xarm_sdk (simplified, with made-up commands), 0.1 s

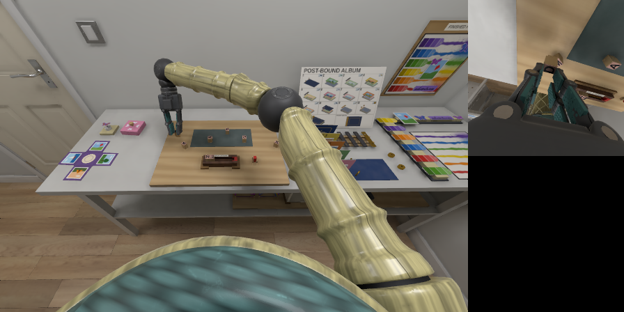R 633 417 118, -40 -13 -91, 27 -96 1, 21. Camera 126 20 602, 65 17 -74, 25 -97 0
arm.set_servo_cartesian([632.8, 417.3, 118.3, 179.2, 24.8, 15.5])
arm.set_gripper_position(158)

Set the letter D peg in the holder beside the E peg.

arm.set_servo_cartesian([624.2, 381.0, 119.7, 178.9, 25.4, 30.3])
arm.set_gripper_position(0)
